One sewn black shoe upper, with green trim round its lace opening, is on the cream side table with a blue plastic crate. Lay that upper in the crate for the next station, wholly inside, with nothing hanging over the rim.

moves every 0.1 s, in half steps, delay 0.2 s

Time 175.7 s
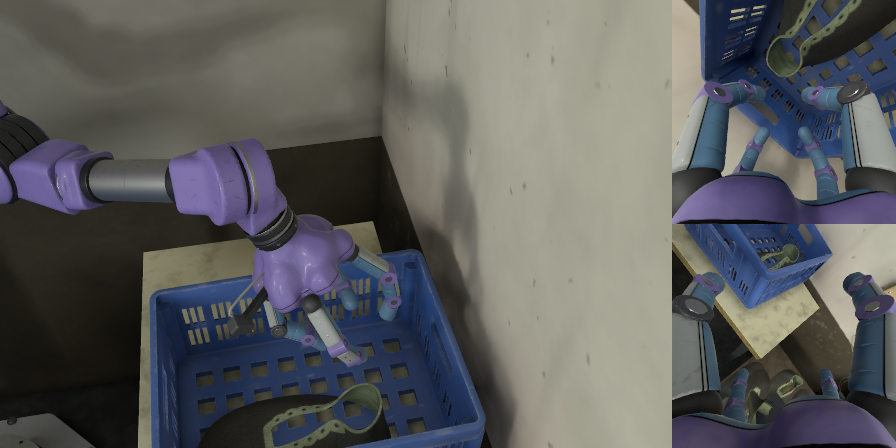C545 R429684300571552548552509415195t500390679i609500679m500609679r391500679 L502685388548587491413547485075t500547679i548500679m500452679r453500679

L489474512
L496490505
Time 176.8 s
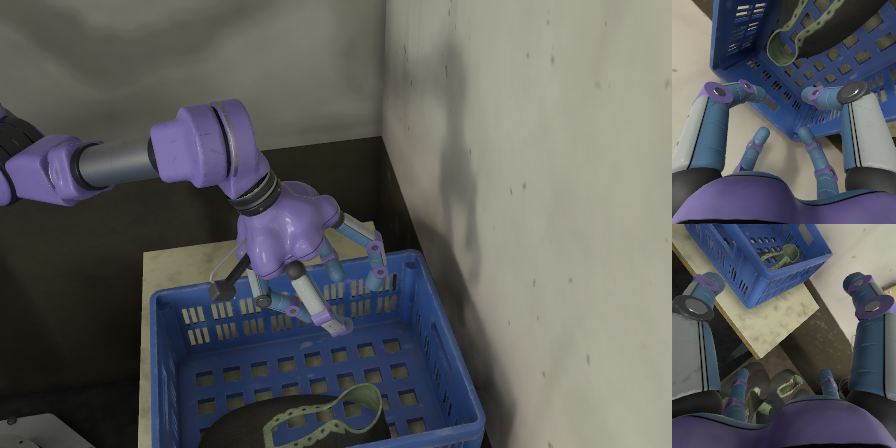C545 R429684300571552548552509415195t500390679i609500679m500609679r391500679 L499677391548587492413546485075t500547679i548500679m500452679r453500679

done
